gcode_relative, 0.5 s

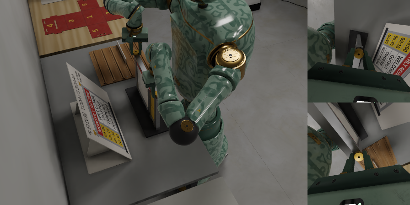R 307 -131 254, 0 0 -100, 94 -34 0, 25. L 304 137 253, 0 -1 -100, 100 -3 1, 25. Base. Camera 597 882 1155, -22 -60 -77, -94 35 0

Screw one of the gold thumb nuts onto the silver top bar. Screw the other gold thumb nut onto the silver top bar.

T1 G91 G1 X0.0 Y0.0 Z0.0 A0.0 B0.0 C0.0 S38.3
T2 G91 G1 X-0.1 Y0.0 Z-1.0 A0.0 B0.0 C0.0 S38.3
